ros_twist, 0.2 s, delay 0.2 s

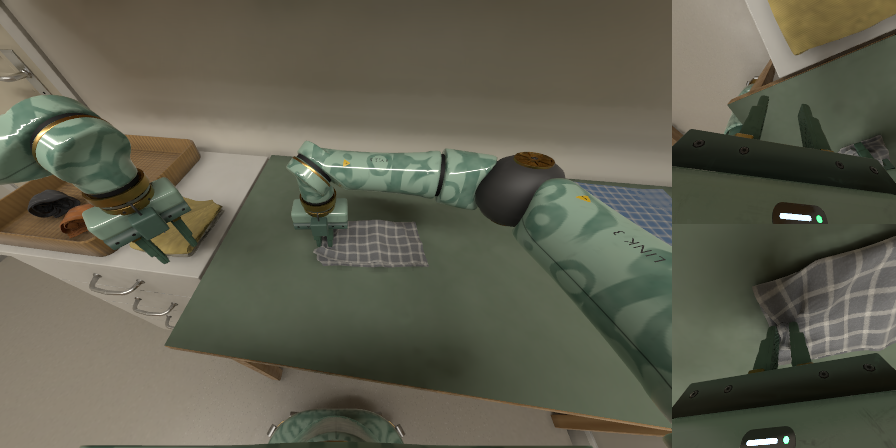R 507 28 814, 0 -5 -100, -2 -100 5, 15. L 423 292 911, -1 -1 -100, 72 -69 0, 40. Base. Head 0 50. Camera 193 0 1253, 64 0 -77, 0 -100 0

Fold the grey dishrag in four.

right_twist: {linear: {x: 0.003, y: -0.002, z: 0.001}, angular: {x: 0.00, y: -0.02, z: 0.00}}
right_gripper: {position: 0.009}
left_twist: {linear: {x: 0.000, y: 0.000, z: 0.000}, angular: {x: 0.00, y: 0.00, z: 0.00}}
left_gripper: {position: 0.040}
cmd_vel: {linear: {x: 0.000, y: 0.000}, angular: {z: 0.00}}
head: {pan: 0.00, tilt: 0.00}
